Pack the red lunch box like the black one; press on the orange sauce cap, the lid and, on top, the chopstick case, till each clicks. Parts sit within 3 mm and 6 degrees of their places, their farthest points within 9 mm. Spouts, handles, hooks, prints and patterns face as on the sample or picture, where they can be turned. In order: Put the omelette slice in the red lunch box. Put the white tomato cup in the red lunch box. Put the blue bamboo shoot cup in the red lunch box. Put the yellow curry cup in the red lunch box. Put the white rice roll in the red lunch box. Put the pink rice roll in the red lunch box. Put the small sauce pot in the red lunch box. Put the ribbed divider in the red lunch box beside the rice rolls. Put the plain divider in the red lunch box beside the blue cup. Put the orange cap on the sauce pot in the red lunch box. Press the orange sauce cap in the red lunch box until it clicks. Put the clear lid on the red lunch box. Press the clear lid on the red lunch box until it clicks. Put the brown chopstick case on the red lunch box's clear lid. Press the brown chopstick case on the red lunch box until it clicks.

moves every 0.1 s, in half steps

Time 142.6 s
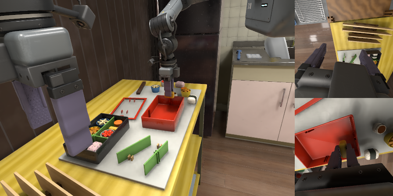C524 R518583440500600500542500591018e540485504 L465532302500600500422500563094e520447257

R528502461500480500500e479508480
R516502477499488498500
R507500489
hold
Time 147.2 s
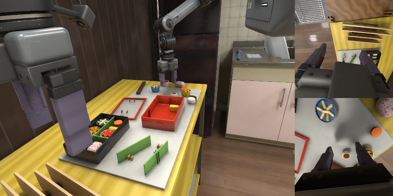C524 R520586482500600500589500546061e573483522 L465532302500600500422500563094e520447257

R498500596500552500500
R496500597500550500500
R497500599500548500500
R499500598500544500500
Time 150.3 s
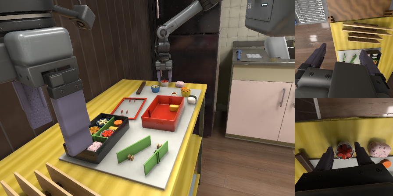C524 R519598527500600500597500474054e579486524 L465532302500600500422500563094e520447257

hold
R500500500500500500497
hold
R500500500500500500497
hold
hold
R500500500500500500496
R500500500500500500509
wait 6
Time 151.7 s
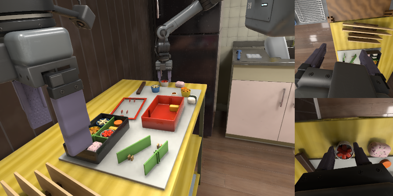C524 R519598527500600500597500474051e579486524 L465532302500600500422500563094e520447257

R500488500
R500474500
R498460501
R500452500
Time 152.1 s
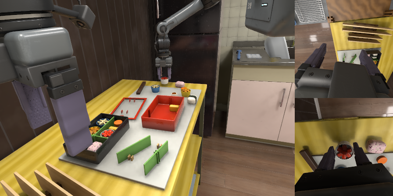C524 R519592527500600500597500474051e581484524 L465532302500600500422500563094e520447257

R499450498
R499452498500498500500
R499456487500494500500
R499458470500488500500
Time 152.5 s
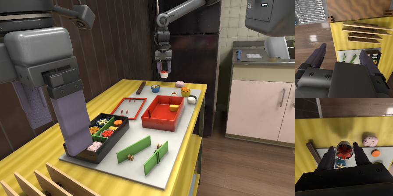C524 R519581525500600500597500477051e585481525 L465532302500600500422500563094e520447257

R497468439500472500500
R497482411500456500500e488488500
R497494395499442498500
R496498394499434498500
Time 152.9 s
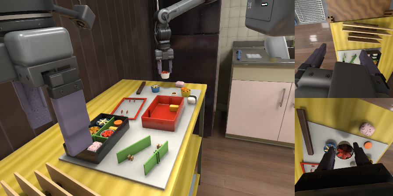C524 R518578509500600500600500507051e583479525 L465532302500600500422500563094e520447257

R497502391500430500500
R497504391498426501500
R497504391497422499500
R495502392500420500500e432502479
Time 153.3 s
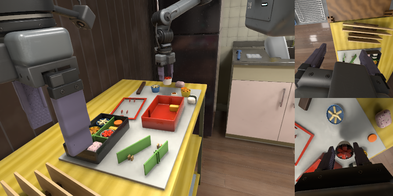C524 R517579485500600500580500560051e573481523 L465532302500600500422500563094e520447257

R495502392500418500500e424500473
R495502392500418500500e421502467
R498502393499420498500e416502459
R498502393499424498500e415502453
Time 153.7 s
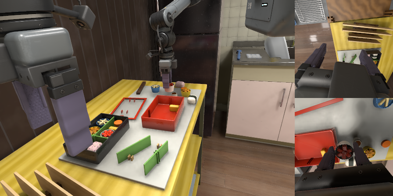C524 R516579458500600501523499597051e555481515 L465532302500600500422500563094e520447257

R495502392498428501500
R496504394498432501500
R497502400500440500500
R496502410500452500500
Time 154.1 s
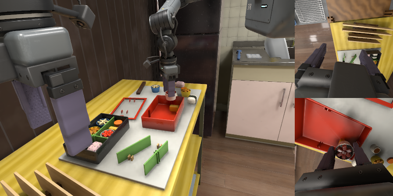C524 R516580435500600501474499597051e537483501 L465532302500600500422500563094e520448257

R497502428499464498500e448500442
R499500447499476498500e461490453
R498500469498488501500e476480470
R499500487498494501500e487482482
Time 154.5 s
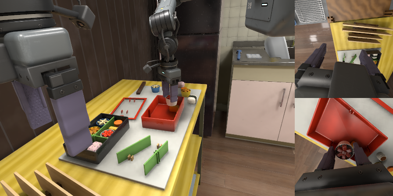C524 R515580425500600500459500591051e528481491 L465532302500600500422500563094e520447257

R500498496
hold
R500500500
hold
R500502500
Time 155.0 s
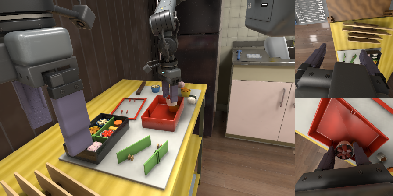C524 R515580425500600500458500591051e527480490 L465532302500600500422500563094e520447257

R499514498
R499530498
R499546498
R500554500
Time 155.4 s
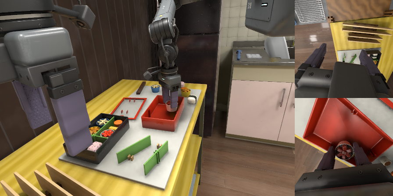C524 R515588424500600500459500591051e527484489 L465532302500600500422500563094e520447257

R500546500
R500530500
R503518501
R503510501
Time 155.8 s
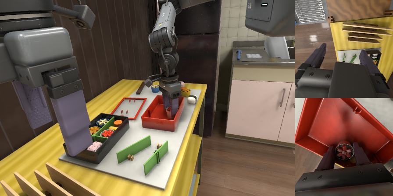C524 R516595424500600499459500591051e527489488 L465532302500600500422500563094e520447257

hold
R501500502
hold
hold
R500502500502500499510
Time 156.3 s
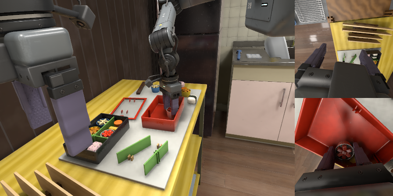C524 R516595425500600500458500591051e527489488 L465532302500600500422500563094e520447257

R500502500502500499503
R500500500500500500500
hold
hold
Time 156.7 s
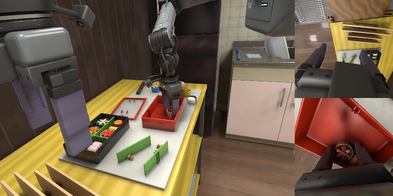C524 R516595425500600500459500591053e527489488 L465532302500600500422500563094e520447257

hold
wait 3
R500488500
R500476500
R500466500
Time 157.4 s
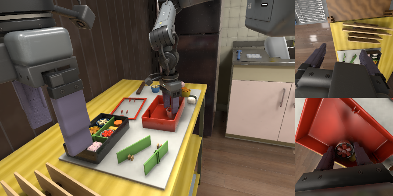C524 R516592425500600500458500591054e527488488 L465532302500600500422500563094e520447257

R499460503
R497458515500498500500
R494464534500496500500
R491476563500492500500e535466549
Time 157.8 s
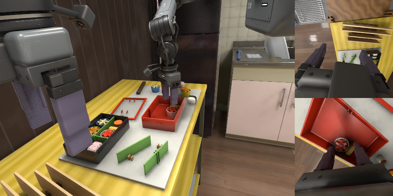C524 R515584428500600500457500590054e529482493 L465532302500600500422500563094e520447257

R486486587500488500500
R485496601500484500500
R482504605500482500500
R483506607500480500500
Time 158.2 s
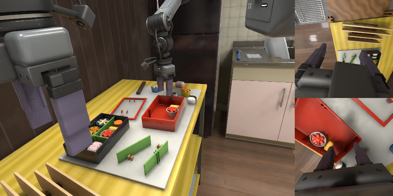C524 R512582449500600500447500585054e542477506 L465532302500600500422500563094e520447257

R482506605500478500500
R484506604500478500500e553486536
R485506606500478500500
R483506607500478500500
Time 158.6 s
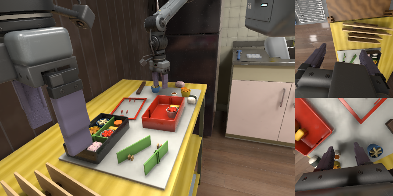C524 R508583472500600499434500575054e554475515 L465532302500600500422500563094e520447257

R484506604502480499500
R484504595501482502500e536510518
R485504585501486502500e530512515
R490504571500490500500
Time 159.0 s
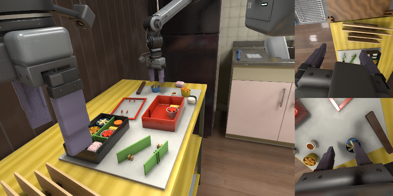C524 R505585494500600500425500566054e562476519 L465532302500600500422500563094e520447257

R491502552500492500500
R495502531
R498502513
R500500504
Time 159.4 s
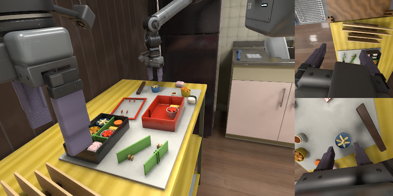C524 R503585502500600500422500563054e563476519 L465532302500600500422500563094e520447257

hold
hold
hold
hold
R502516499500500500508
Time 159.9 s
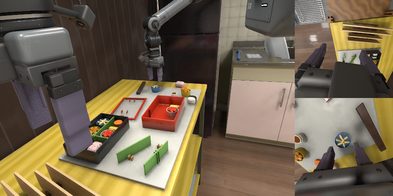C524 R504585502500600500422500563054e564476519 L465532302500600500422500563094e520447257

R503534498
R503542498500498500500
R502540499
R500532500
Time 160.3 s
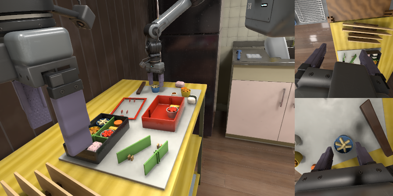C524 R504593501500600500422500562062e562480518 L465532302500600500422500563094e520447257

R500520500
hold
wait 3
R500500500500500500497
R500500500500500500496
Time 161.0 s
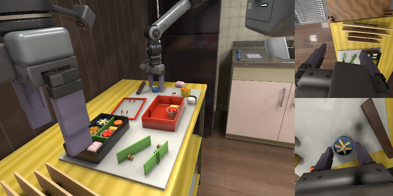C524 R504596501500600500422500562062e561481518 L465532302500600500422500563094e520447257

hold
hold
hold
R500500500500500500497
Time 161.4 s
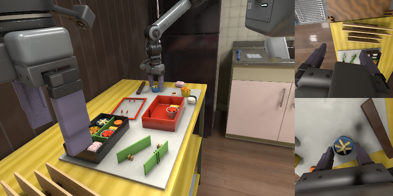C524 R504596501500600500422500562055e561481518 L465532302500600500422500563094e520447257

hold
R500500500500500500497
hold
R500500500500500500497
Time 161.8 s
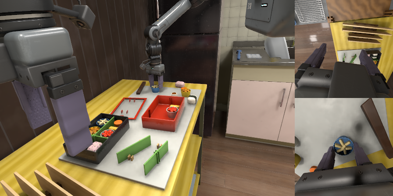C524 R504596501500600500422500562052e561481518 L465532302500600500422500563094e520447257

hold
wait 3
R500482500
R500464500
R498448501
